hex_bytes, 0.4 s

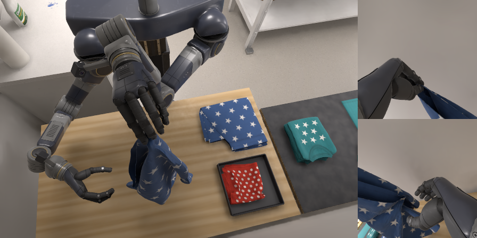R -221 715 90, 95 21 22, 23 0 -97, 52, tips 15 13 124, 21 80 126, 4 80 125, -13 81 122, -28 83 109. L -56 371 129, 40 54 -74, -5 82 57, 0, tips 15 -42 124, 22 -51 126, 4 -47 125, -13 -47 122, -28 -49 110. Base. Camera 1852, 1 92 40, 100 -1 0

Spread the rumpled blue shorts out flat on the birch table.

84288983C8D17EA7D28AF7FF8607F77FF7BA7FA8077D78017FD7CB8047FF7BF801800800800800800800FE5800800800800800800800800800800800800800800800800800800
